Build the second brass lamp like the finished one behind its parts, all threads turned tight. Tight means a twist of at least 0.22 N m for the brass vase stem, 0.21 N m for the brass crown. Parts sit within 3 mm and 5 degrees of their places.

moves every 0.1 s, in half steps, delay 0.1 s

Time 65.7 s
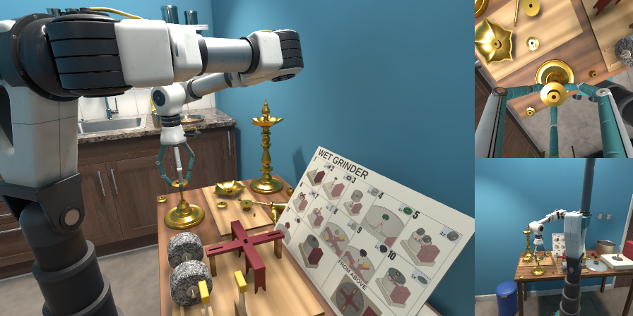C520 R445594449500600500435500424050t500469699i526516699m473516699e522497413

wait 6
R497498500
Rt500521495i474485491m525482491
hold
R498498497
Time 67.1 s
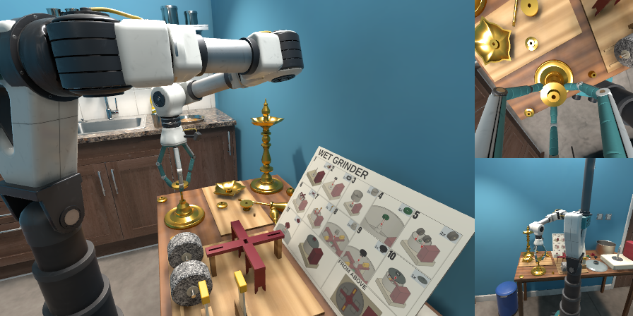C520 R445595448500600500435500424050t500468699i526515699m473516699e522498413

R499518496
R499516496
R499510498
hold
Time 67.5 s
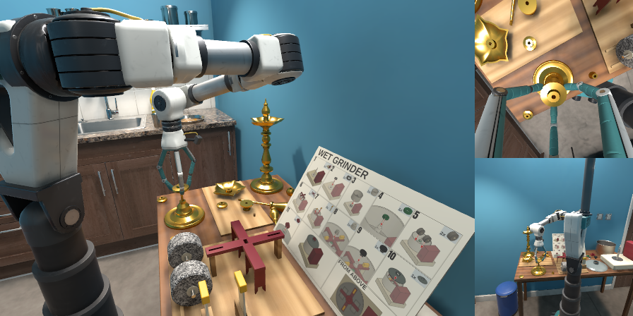C520 R446598448500600500435500424050t500468699i526515699m473516699e522499413

hold
hold
R496518498
R498538497
R498546497
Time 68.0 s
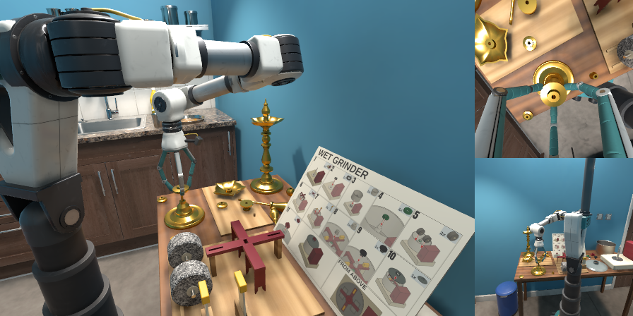C520 R446599448500600500435500424050t500468699i526515699m473516699e522500413

R499536498t500516497i481488494m519486494
R499520498t500505499i494496498m507495498
Rt500499500i501500500m500501500
Rt500499500i501501500m499501500
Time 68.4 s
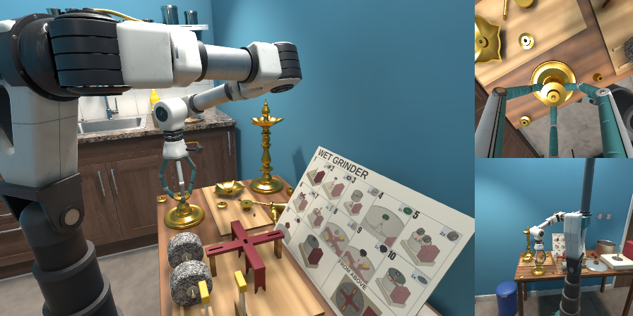C520 R446606448500600500435500424051t500467699i526515699m472516699e522504413

Rt500499500i502501500m499501500
Rt500498500i502501500m499501500
Rt500495500i506503500m496502500
Rt500494500i507504500m495503500
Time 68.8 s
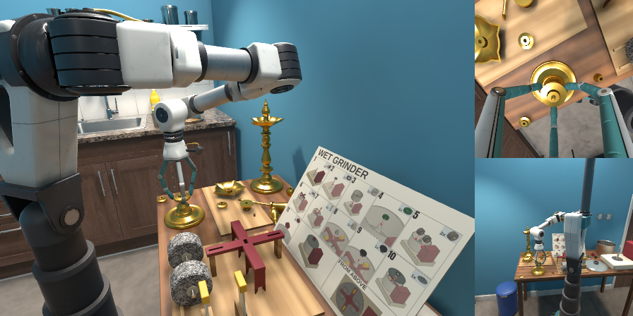C520 R446606448500600500435500424057t500465699i529517699m470518699e522504413

Ri505503500
hold
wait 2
R499474498
R504450499500498500500t500503500i498499500m502499500
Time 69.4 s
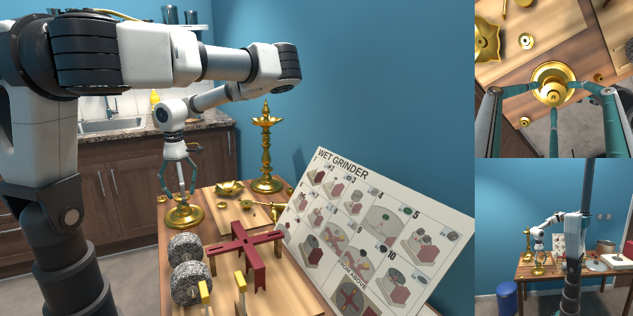C520 R446606448500600500435500424068t500459699i535520699m465520699e522504413

R532436502503496500500t500508500i493496500m507496500
R568442505501494502500t500512500i490494500m510494500e542460431
R600462511501492502500t500512500i490494500m510494500e552468408
R617484513500490500500t500512500i490494500m510494500e552482401
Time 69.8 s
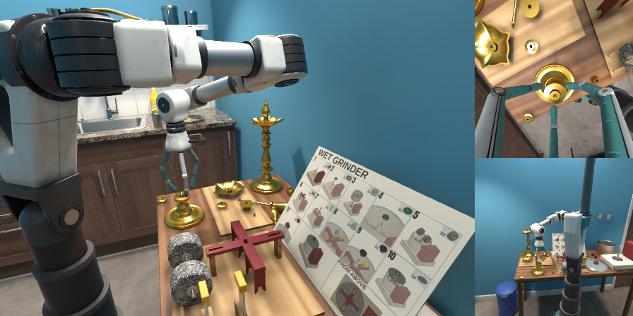C520 R450598448500600501436500423053t500468699i529517700m471516700e525499408

R624504512500488500500t500502499i497498499m503498499e545496401
R625516514500488500500t500508498i489493497m512494497e536500410
R625524514501488502500t500503500i497498500m503498500e530502415
R624528515503490500500t500504500i495497499m505497499
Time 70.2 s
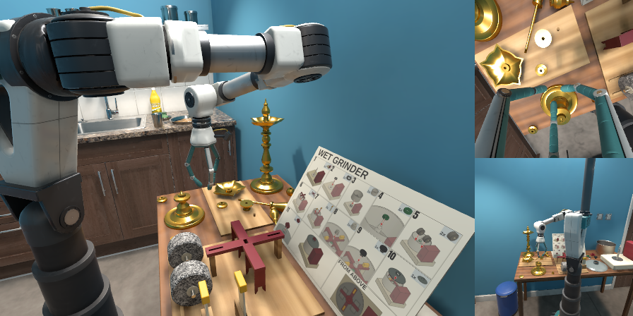C520 R471597451499600500441500419031t500478698i519511698m482511698e533497392

R624530515503490500500t500511497i486493496m513492496
R624534515502488499500t500500501i499500500m501500500
R622534513502488499500t500504499i494497499m506497499
R621534515500488500500t500493502i509505503m491505503
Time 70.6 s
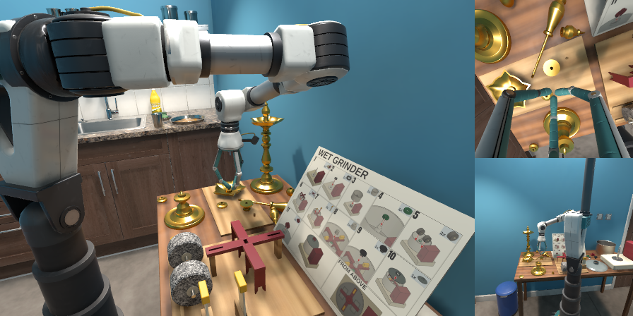C520 R492602453498600501446500416008t500487697i508505696m492504696e536498381

R620532513503488500500
R614532512503490500500
R586536509503492500500
R555534505e498512504
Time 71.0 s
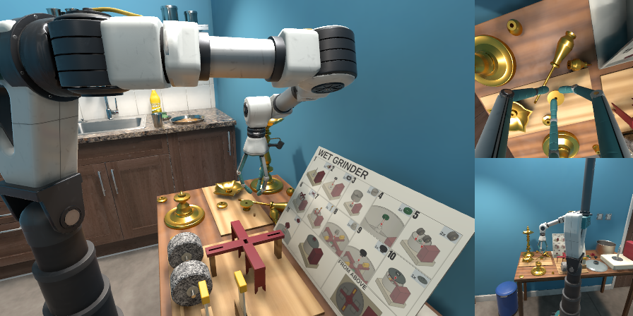C520 R512608456497600501452500412025t500481699i516509699m484509699e537501376

R522526503
hold
hold
hold
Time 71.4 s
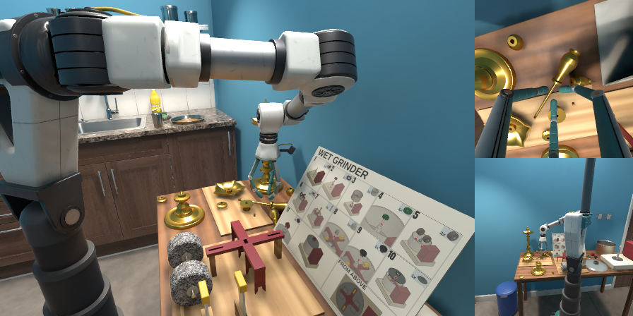C520 R520613457496600502454500411026t500480699i516510699m484509699e537502376

hold
hold
hold
R497520500501498502500
R496542501501498504500
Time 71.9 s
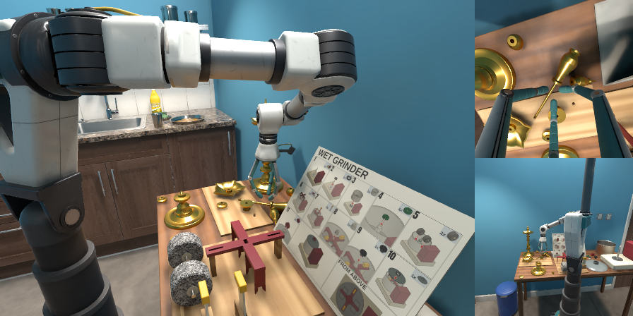C520 R520614457497600502454500411026t500480699i516510699m484509699e537502376

R496552501
R496544501
R497528500i502499501
hold
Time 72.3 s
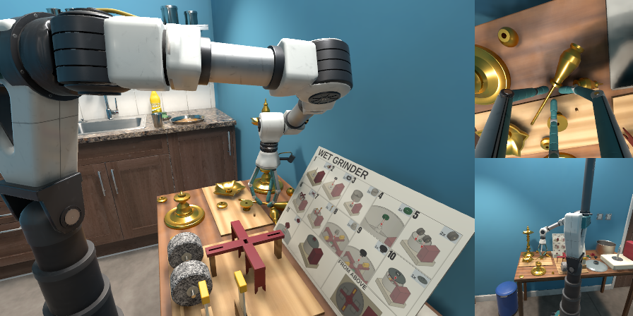C520 R519622457495600502455499411025t500480699i516510699m484509699e536506378

hold
Rt500502500i499498500m501499500
Rt500504500i497497500m503498500
Ri497497500
Rt500504500i496497500m503498500
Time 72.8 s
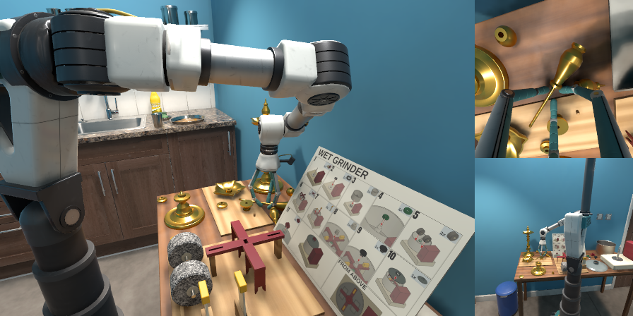C520 R519623457495600502455500411023t500483699i515510699m485508699e536507379

Rt500499500i496496500m503498500
Ri496496500m503499501
Ri496496500m503499501
Ri496496500m504498500
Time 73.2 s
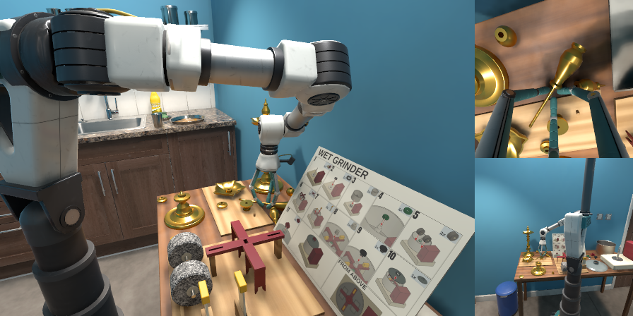C520 R519623457495600502455500411016t500483699i510507700m489506699e536507379

Ri495496500m505497500
Ri495496500m505497500
Ri496497500m504497500
Rt500502500i497498499m503498499
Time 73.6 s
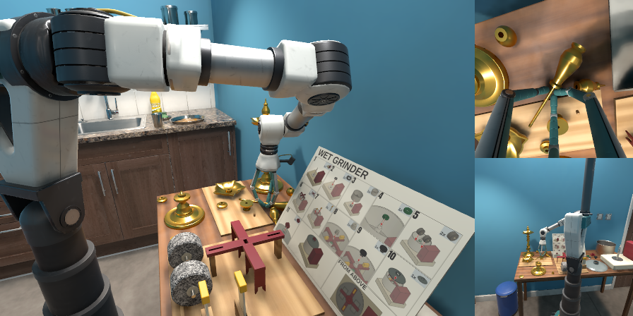C520 R519623457495600502455500411008t500482699i505503700m494504700e536507379

Rt500507498i491495496m508496496
Rt500500501i498499499m504499499
Rt500503499i493497497m507497498
Rt500507498i488494495m512494496
Rt500511496i484492493m516492493
Ri484492493
Rt500511496i483491492m516492492
hold
Rm517492492
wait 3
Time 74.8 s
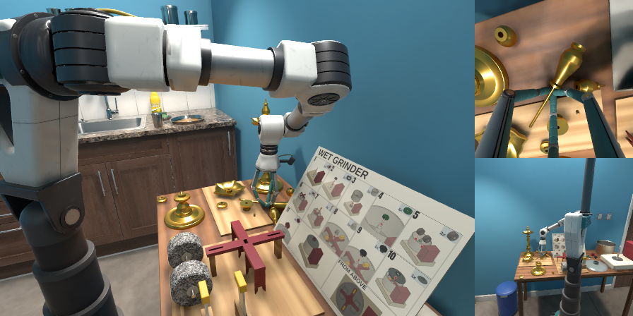C520 R519623457495600502455500411003t500485699i503501700m496501699e536507379

hold
R497494500
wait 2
R486494508500504500500
R474492518500510500500
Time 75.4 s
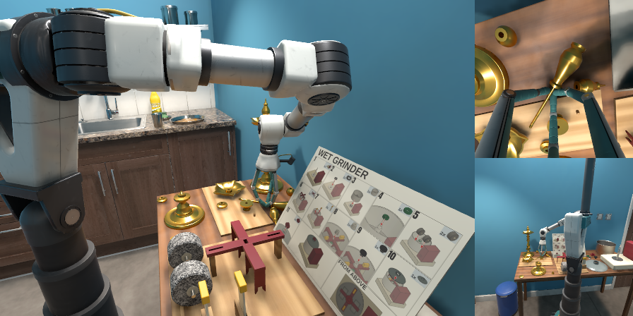C520 R519623457495600502455500411003t500485699i503501700m496501699e536507379

R465494527502512499500
R464494528502512499500t500508497i486493494m512494494
R475496520t500503499i495498498m504498498
R485494510500504500500t500499500i501500500m499500500
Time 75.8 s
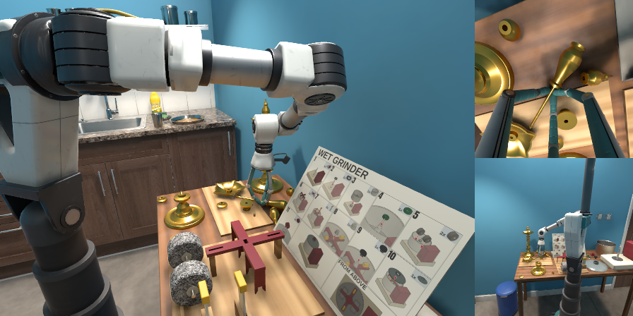C520 R515623461495600503449500414003t500485698i504501700m496501699e535507382

R492494503500502500500t500499500i501501500m499501500
Rt500499500i501501500m499501500
Rt500498500i502501500m498501500
R499498498t500495500i505503500m494503500
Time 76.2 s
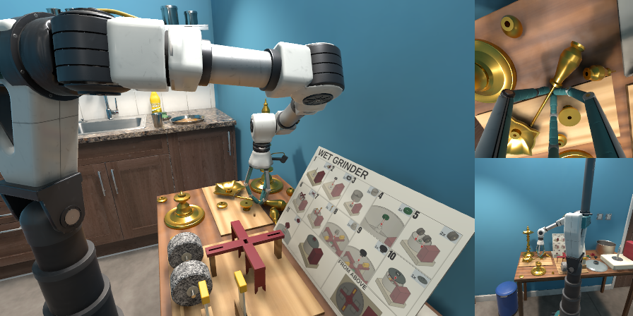C520 R514622463495600503448500415008t500483699i506502700m494503700e535507384

Rt500493500i511507499m490506500
Rt500496501
Rt500500501m495504500
Rt500503500i503502500
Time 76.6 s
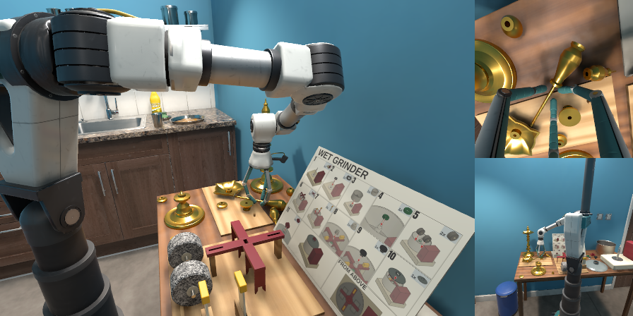C520 R514622463495600503448500415027t500476699i516509699m484508700e535507384

Rt500504500
hold
hold
Ri500499500
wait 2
R502474496498500497500t500494500i505503500m495503500
R507452492497500492500t500489500i511506500m490506500
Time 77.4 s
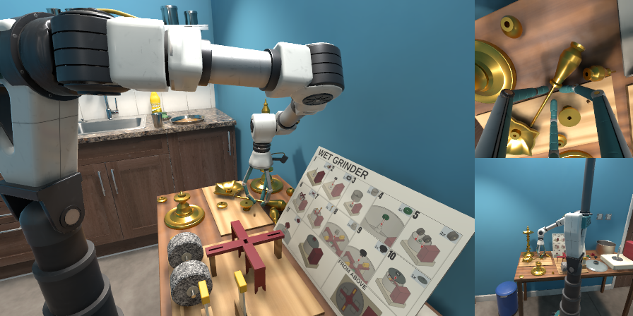C520 R514622462495600503448500415027t500480700i517510699m483510700e535507384

R518436484489500483500t500486500i513507500m488507500e504462502
R529436475485502474500
R535446470480500468500
R538456470478500466500
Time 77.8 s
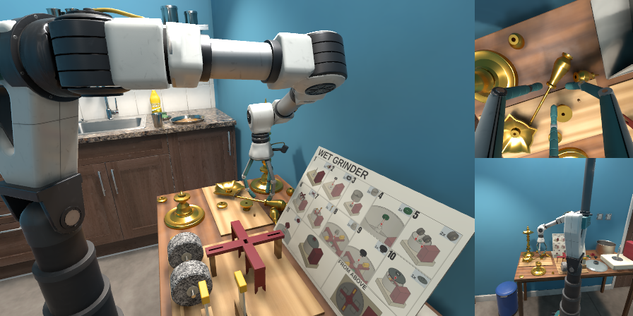C520 R518613459505600497448500415057t500465700i530517699m470517700e536502384

R532478472482500471500
R525496480487502480500
R514506486
R508504494496500495500
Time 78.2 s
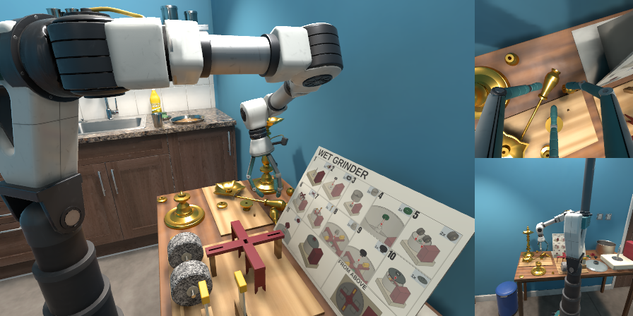C520 R525610455520597488447500415058t500465700i531518699m470517700e535498387

hold
hold
hold
hold
hold
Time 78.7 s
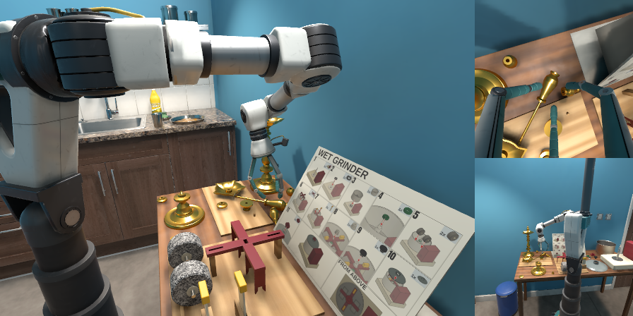C520 R526610454521597487447500415058t500465700i531518699m470517700e534499388

hold
R504514502500498500500
R512532503501496502500
R517550499
R516558498
R512550496502498499500
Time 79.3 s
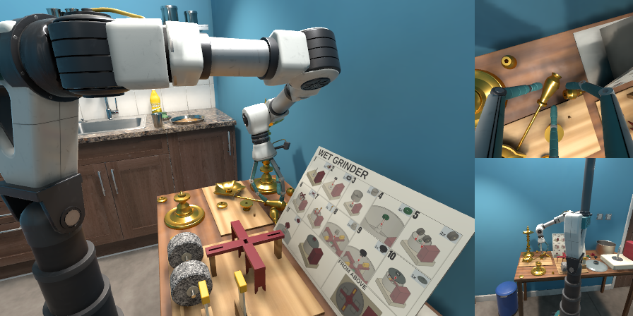C520 R527615455521597487449500414058t500465700i531518699m470517700e534501389

R506538495
hold
hold
hold
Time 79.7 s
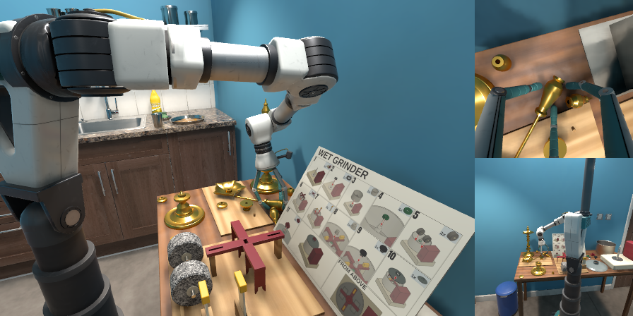C520 R529622454521597488450500414058t500465700i531518699m470517700e533504390

R499498498t500503500i498499500m503498500
Rt500505500i496498500m505497500
Rt500505500
Rt500505500i496498500m505497500
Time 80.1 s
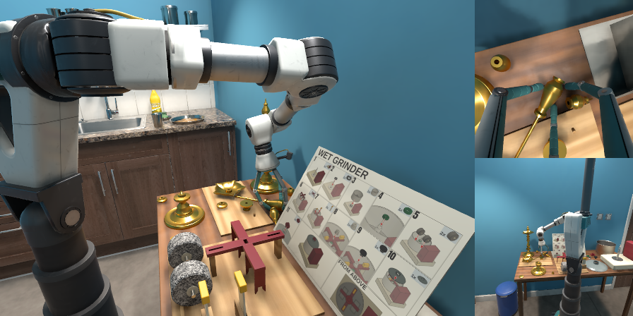C520 R529623454521597488450500414050t500469700i528516699m473515700e533504390

Rt500505500i496498500m505497500
Rt500501500i496498500m505497500
Ri496498501m505497500
Rt500503499i499499500m502499499
Rt500515496i486491495m514492495
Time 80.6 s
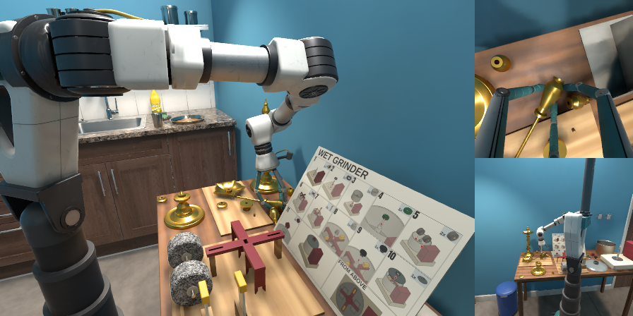C520 R529623454521597488450500414041t500471700i524514700m479512700e533504390

Rt500526492i473483489m527484489
Rt500533489i464478484m536478483
Rt500532488i469477485m530477484
Rt500533488i475475487m524477486
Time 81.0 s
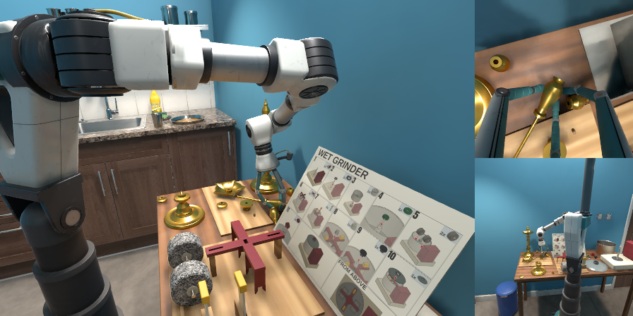C520 R529623454521597488450500414030t500473699i515515697m489512698e533504390

Rt500531490i477474488m523476487
Ri478473488m522475487
hold
Rt500532489i479473488m522475487
hold
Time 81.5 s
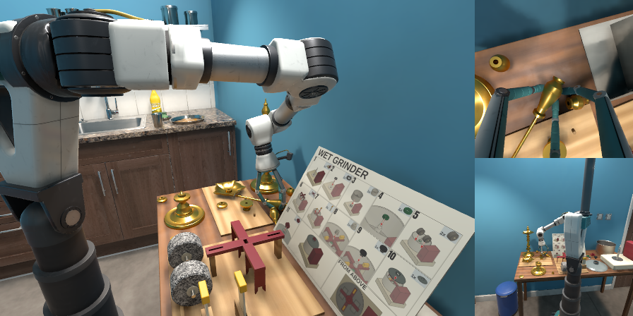C520 R529623454521597488450500414030t500472699i515514697m488511698e533504390

Ri480473488m520476487
R497492500
Ri481473489m519476488
hold
Ri482473489m518476488
hold
Ri483472489m517476488
hold
R496492498i484472489m516476489
